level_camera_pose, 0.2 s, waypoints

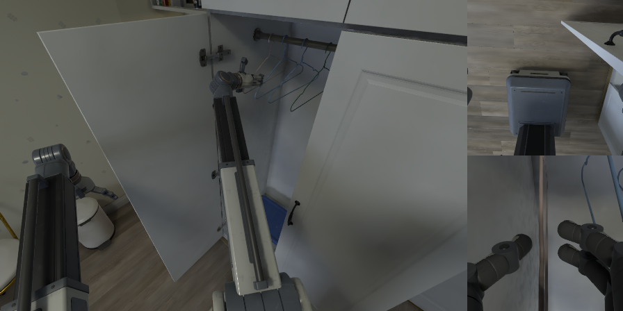R 95 317 889, 57 20 80, 81 1 -58, 22, tips 0 -20 146, 12 19 147, -12 19 147. L -500 613 419, 0 100 0, 68 0 73, 126, tips 0 75 145, 12 -74 147, -12 -74 147. Camera 1640, 0 65 76, 100 0 0
R524579472557520580581501442022t500500500i500500500m500500500 L375653355500600500568500573126t500500500i500500500m500500500

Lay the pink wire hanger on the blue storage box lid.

R525579474557520580581501442023
